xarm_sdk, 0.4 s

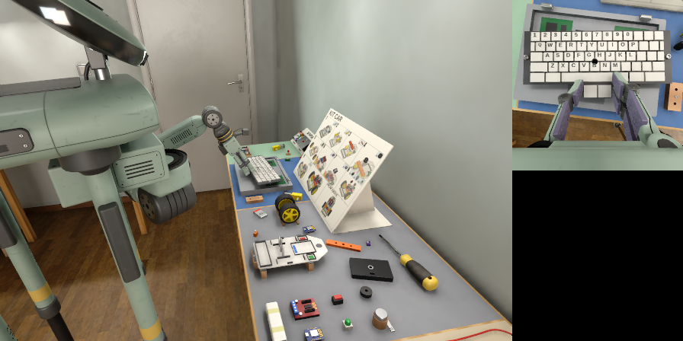R 592 268 63, 45 -11 -89, -25 -97 0, 47. Base. Camera 125 -665 555, 43 79 -44, 86 -50 -5
arm.set_servo_cartesian([592.1, 268.2, 63.4, -179.8, -27.6, -14.5])
arm.set_gripper_position(335)
base.move(0.0, 0.0, 0.0)

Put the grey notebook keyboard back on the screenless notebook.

arm.set_servo_cartesian([612.3, 270.6, 63.5, -179.6, -28.0, -17.3])
arm.set_gripper_position(272)
base.move(0.1, 0.0, 0.0)
